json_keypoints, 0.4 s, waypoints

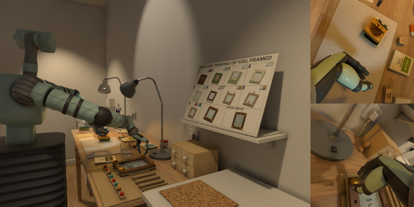R 589 -131 64, 0 -1 -100, 77 -64 1, 23, tips 12 20 104, 18 56 106, 3 54 105. L 446 242 112, 90 -15 -42, 33 -41 85, 13, tips 10 -16 105, 17 -43 105, 3 -42 105. Base. Camera 198 -1168 445, 41 91 -9, 91 -41 -1
{"right": {"points": [588.9, -130.3, 184.1, 572.9, -117.3, 64.0, 606.0, -144.6, 64.3], "thumb": [11.7, 19.6, 104.4], "index": [17.8, 55.7, 105.6], "middle": [2.7, 54.5, 105.3]}, "left": {"points": [338.8, 260.7, 162.1, 451.9, 235.6, 126.3, 440.9, 249.3, 97.8], "thumb": [10.0, -16.3, 105.0], "index": [17.2, -43.1, 105.5], "middle": [2.7, -41.6, 104.8]}, "base": [0.0, 0.0, 0.000]}

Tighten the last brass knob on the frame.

{"right": {"points": [589.2, -130.2, 185.8, 564.0, -136.3, 66.1, 612.7, -126.0, 65.6], "thumb": [12.7, 18.6, 104.4], "index": [17.8, 60.6, 105.6], "middle": [3.7, 60.5, 105.3]}, "left": {"points": [339.0, 259.5, 162.4, 451.9, 234.6, 126.4, 441.1, 248.1, 98.2], "thumb": [10.0, -16.1, 105.0], "index": [17.2, -42.4, 105.2], "middle": [3.1, -41.0, 104.6]}}
